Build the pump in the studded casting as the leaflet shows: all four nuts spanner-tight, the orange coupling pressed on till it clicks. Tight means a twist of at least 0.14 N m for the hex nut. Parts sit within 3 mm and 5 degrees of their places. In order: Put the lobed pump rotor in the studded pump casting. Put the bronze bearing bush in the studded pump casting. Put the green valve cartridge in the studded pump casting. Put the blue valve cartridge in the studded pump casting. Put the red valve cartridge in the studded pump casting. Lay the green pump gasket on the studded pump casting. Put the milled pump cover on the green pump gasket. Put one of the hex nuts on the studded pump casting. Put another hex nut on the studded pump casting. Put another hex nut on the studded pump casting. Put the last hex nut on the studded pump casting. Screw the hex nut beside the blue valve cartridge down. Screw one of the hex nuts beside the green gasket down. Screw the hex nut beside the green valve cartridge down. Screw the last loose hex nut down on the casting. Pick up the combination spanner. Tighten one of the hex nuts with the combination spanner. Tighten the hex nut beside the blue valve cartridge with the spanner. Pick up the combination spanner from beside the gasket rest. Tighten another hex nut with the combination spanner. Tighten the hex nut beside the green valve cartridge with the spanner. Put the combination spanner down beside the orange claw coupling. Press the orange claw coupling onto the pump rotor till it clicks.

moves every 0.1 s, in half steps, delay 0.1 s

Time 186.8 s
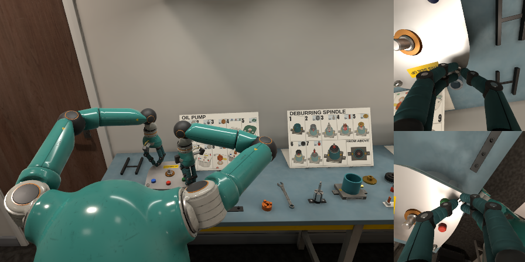C528 R480668465500600500550500413003t500489645i512509646m488509647e549620441 L440668502499600500405499530003t500511645i512490646m488491646e380595461

R502508502500584500500e502496496 L500508504500586500500
R502508502500604500500t500501500e502494496 L502508504500604500500m500499501
R502508500500608500500t500501500e502496498 L502508502500608500500i500502500
R504508500500608500500 L500508502500608500500t500499500
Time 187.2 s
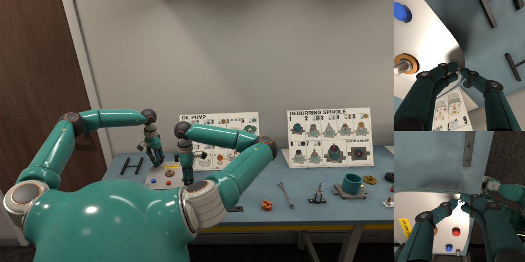C528 R480669465500600500500500400004t500489645i512509646m488510647e550619440 L440669502500600500432500574004t500511646i512489647m488491646e379597462

R504506500500608500500t500502500i500501501 L500508502500608502500
R502506498500608498500 L502508502502608502500
R502506498500608498500 L502508500500608500500t500496498i500502500
R502508498500608500500 L502508500500608500500t500494497e498510502
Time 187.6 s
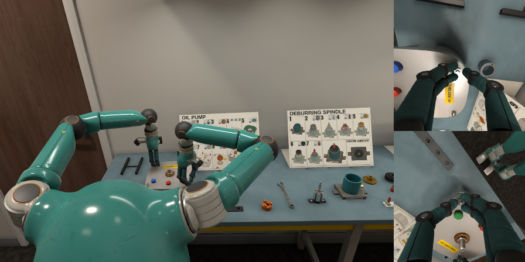C528 R481669465500600500428500430004t500489646i512510647m488510647e550619440 L441669503499600500506500600008t500515647i512489647m488490647e379601463

R502508498500608500500 L504508496500610500500t500491497m500501500e500508502
R500508498500610500500 L504508494500612500500t500487496
R500506498500608500500i500501500e502492498 L509508489498612500500t500488496i500503499m500504499
R500506496500608500500 L515510481498614500500t500484494i500505498m500508497
